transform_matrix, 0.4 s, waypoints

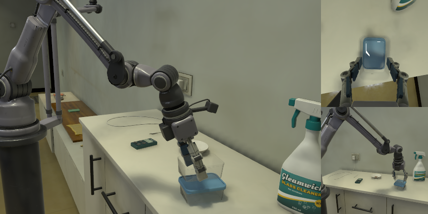R 556 -23 87, 30 19 -93, 55 -83 0, 68. Camera 657 -670 407, -28 93 -25, 96 29 3
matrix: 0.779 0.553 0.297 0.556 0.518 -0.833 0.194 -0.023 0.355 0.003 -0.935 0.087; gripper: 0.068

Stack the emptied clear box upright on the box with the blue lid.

matrix: 0.788 0.538 0.300 0.563 0.504 -0.843 0.189 -0.016 0.355 0.003 -0.935 0.068; gripper: 0.065
